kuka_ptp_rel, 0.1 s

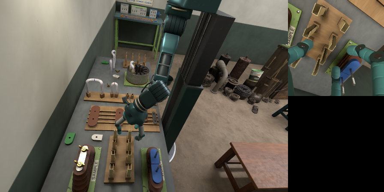R joints -77 30 102 -40 -111 -129, 242 420 165, -1 3 -100, -100 -7 1, 65, tips 0 -58 153, 28 16 153, -28 16 153. Torso joints 710. Base. Camera 284 804 699, -12 -76 -64, -99 2 16

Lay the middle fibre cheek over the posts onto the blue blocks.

PTP_REL {A1 3.41, A2 -1.91, A3 2.65, A4 1.46, A5 0.96, A6 -2.56}
GRIP(65.4)
